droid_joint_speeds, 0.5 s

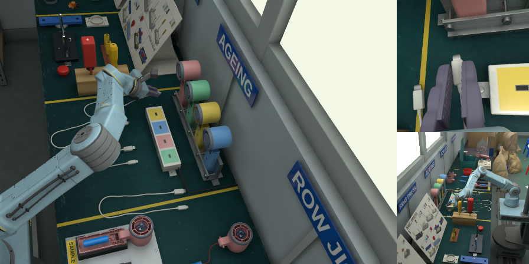R joints -8 59 66 83 88 -78 118, 653 413 76, 82 11 -56, 12 -99 -2, 11. Torso joints 344. Base. Camera 365 -483 1033, 31 56 -77, 94 -30 16

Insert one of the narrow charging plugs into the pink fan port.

[-0.10, 0.12, -0.05, -0.43, 0.08, -0.08, -0.14, 1.00, -0.001, 0.000, 0.000, 0.000]
